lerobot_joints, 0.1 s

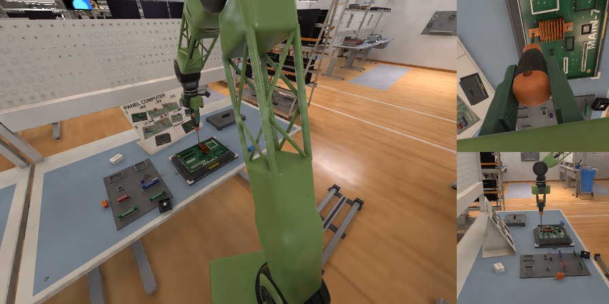R joints -19 24 102 0 54 -107, 740 235 210, 0 0 -100, -80 -60 0, 31. Torso joints 550. Base. Camera 22 181 618, 74 -12 -66, -16 -99 0
{"j1.pos": -19.1, "j2.pos": 23.7, "j3.pos": 102.1, "j4.pos": -0.3, "j5.pos": 54.2, "j6.pos": -107.3, "grip.pos": 30, "t1.pos": 549.9, "forward.pos": 0.0, "left.pos": 0.0, "turn_left.pos": 0.0}

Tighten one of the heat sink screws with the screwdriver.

{"j1.pos": -19.1, "j2.pos": 23.9, "j3.pos": 102.4, "j4.pos": -0.2, "j5.pos": 53.9, "j6.pos": -88.2, "grip.pos": 21, "t1.pos": 549.5, "forward.pos": 0.0, "left.pos": -0.1, "turn_left.pos": 0.0}
